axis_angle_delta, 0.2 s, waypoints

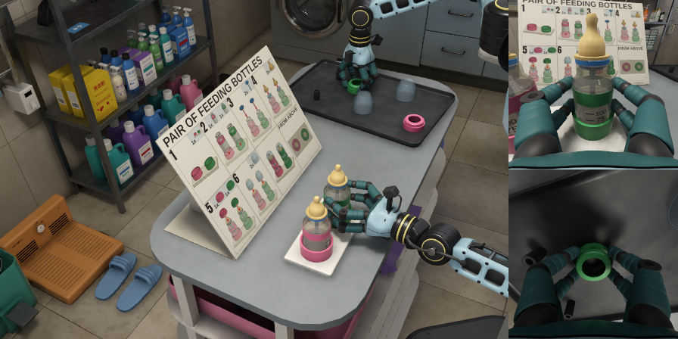R 223 -648 25, 0 0 -100, -50 87 0, 36, tips 19 -25 130, 19 27 131, -19 27 131, -19 -26 131. L 427 -144 70, 67 -74 0, -74 -67 0, 48, tips 19 32 131, 19 -33 131, -19 -33 131, -19 32 131. Base. Camera 680 620 832, -8 -76 -64, -98 16 -7

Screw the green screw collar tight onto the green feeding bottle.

right position: 2.2 5.4 7.1; rotation: -0.01 0.04 1.00 10.5; gripper: 2.1; thumb: 0.0 2.1 -0.8; index: 0.0 -3.1 -1.4; middle: 0.0 -3.2 -1.3; ring: 0.0 3.1 -1.4
left position: 0.0 0.1 0.0; rotation: -0.91 0.39 -0.16 0.5; gripper: 3.4; thumb: 0.0 -2.1 -0.6; index: 0.0 3.2 -1.1; middle: 0.0 3.2 -1.1; ring: 0.0 -3.1 -1.0
